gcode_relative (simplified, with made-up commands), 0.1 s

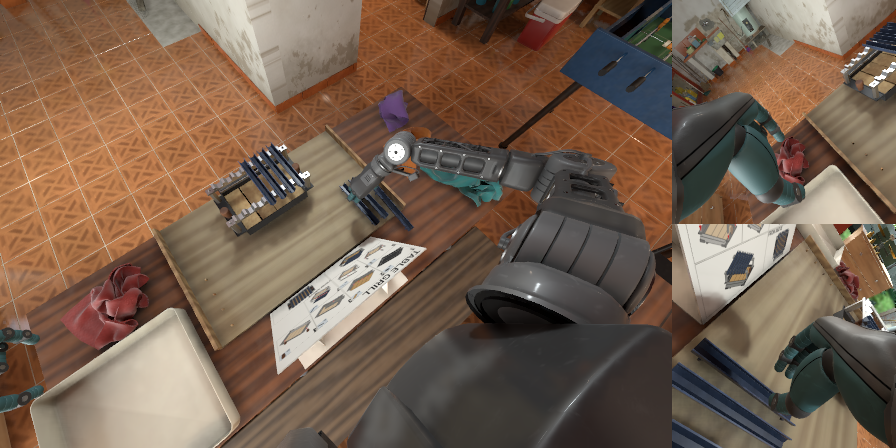R 388 -403 939, 21 -15 -97, 20 97 -11, 27, tips 15 26 124, 24 68 126, 6 68 126, -10 40 66. L 501 286 1255, 0 0 -100, -93 37 0, 40, tips 15 -9 124, 15 -84 125, 7 -43 74, -10 -40 66. Base. Head -50 68. Camera 197 -44 1659, 24 -29 -93, -77 -64 0

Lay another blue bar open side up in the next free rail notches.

T1 G91 G1 X0.0 Y0.2 Z-11.8
